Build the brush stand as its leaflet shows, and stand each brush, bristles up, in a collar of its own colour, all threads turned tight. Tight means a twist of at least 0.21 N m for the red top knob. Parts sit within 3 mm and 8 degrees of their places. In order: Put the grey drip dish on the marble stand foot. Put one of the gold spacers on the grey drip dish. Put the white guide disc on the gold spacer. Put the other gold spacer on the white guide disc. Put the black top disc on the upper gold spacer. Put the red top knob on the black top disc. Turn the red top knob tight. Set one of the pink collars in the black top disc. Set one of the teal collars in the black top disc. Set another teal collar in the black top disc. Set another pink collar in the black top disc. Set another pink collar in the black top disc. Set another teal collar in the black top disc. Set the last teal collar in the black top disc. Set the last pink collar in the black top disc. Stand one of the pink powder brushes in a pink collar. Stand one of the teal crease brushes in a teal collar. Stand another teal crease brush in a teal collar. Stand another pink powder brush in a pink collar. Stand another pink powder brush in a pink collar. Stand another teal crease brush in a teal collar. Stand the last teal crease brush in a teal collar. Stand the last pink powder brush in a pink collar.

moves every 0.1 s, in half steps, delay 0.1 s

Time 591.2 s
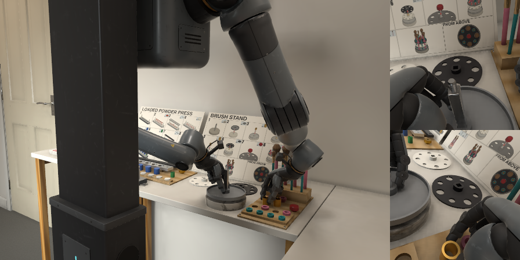C509 R563601524464593489481504598010t517527624i525565625m506544575r487540567e550518433 L527597526540590483476492403011t517474624i525438625m506455564r486457556e417524502

Rt501508498i500492498m500500497r500500497 Lt502491498i499509497
Rt501511498i499490497 Lt502492499i499508498m500500501r500500501
Rm500500497r500500497 Lt502493499i499507498
Rt502511498i499490497m500500497r500500497 Lt502492498
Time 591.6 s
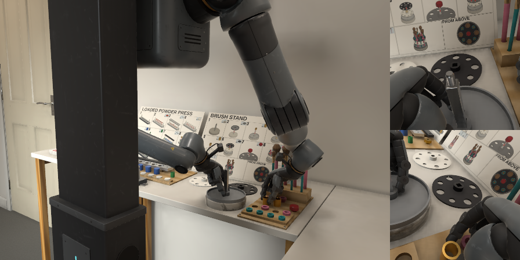C509 R563601523464593489481504598009t516528623i525564625m506544573r487540565e550518433 L527599526541590483476492403011t517474624i525438625m506455564r486457557e417524502

Rm500500497r500500497 Lt502491498i499509497
R500498500m500500497r500500497 Lt501493499i499507498
R500488502m500500497r500500497 L500504502t500498500i500502500
R496474501 Lt500501500i500499500
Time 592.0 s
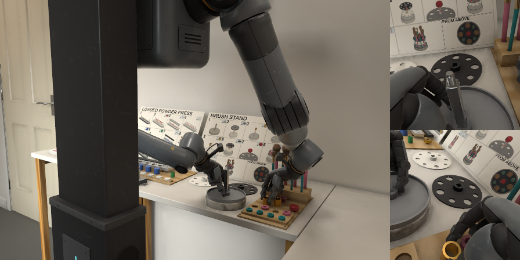C509 R563601523464593489481504598008t516529624i525564625m506544569r487541561e550518433 L527599526541590483476492403011t517474624i525438626m506455564r486457557e417524502

R483462504m500500497r500501497 Lt500501500i500498500
R468454507 Lt500502500i500498500
R452444512m500500497 Lt499503500i500497500
R441434516m500501498r500501499 L498502500t500506500i501493500m500500502r500501501
